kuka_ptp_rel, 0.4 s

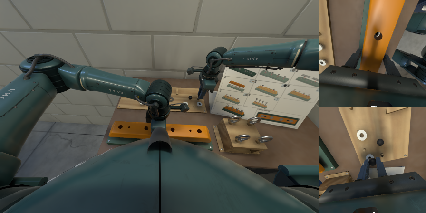R joints 103 39 -120 90 -79 69 -40, 507 -219 922, 0 0 -100, 100 -6 0, 21. L joints 85 16 -97 119 -98 85 9, 304 1 925, 0 0 -100, -100 6 0, 65. Torso joints 416. Base. Head 0 52. Camera 105 0 1337, 62 0 -79, 0 -100 0

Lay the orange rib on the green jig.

R: PTP_REL {A1 6.24, A2 3.27, A3 -1.01, A4 18.80, A5 -2.30, A6 0.29, A7 14.80}
R: GRIP(12.2)
L: PTP_REL {A1 3.83, A2 7.33, A3 4.18, A4 -4.18, A5 5.82, A6 2.49, A7 -11.99}
L: GRIP(39.9)
